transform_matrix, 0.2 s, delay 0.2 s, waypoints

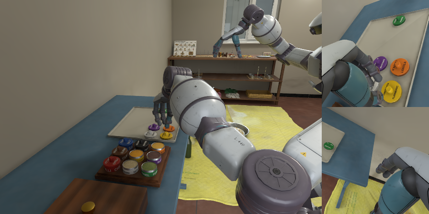R 590 -364 1117, 0 0 -100, 100 0 0, 119, tips 21 -14 152, 30 130 154, 6 130 155. L 766 201 883, 0 0 -100, -84 54 0, 19, tips 21 -39 153, 34 -78 155, 9 -78 154. Base. Camera 439 960 1265, 39 -85 -35, -91 -40 -2
right matrix: 0.001 1.000 0.000 0.590 1.000 -0.001 0.000 -0.364 0.000 0.000 -1.000 1.117; gripper: 0.119; thumb: 0.021 -0.014 0.152; index: 0.030 0.130 0.154; middle: 0.006 0.130 0.155
left matrix: -0.540 -0.842 0.001 0.766 -0.842 0.540 0.003 0.201 -0.003 0.001 -1.000 0.883; gripper: 0.019; thumb: 0.021 -0.039 0.153; index: 0.034 -0.078 0.155; middle: 0.009 -0.078 0.154
base: 0.000 0.000 0.000

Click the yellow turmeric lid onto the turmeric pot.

right matrix: 0.001 1.000 0.001 0.591 1.000 -0.001 0.000 -0.364 0.000 0.001 -1.000 1.117
left matrix: -0.543 -0.840 -0.002 0.763 -0.840 0.543 -0.004 0.188 0.005 -0.001 -1.000 0.863; gripper: 0.018
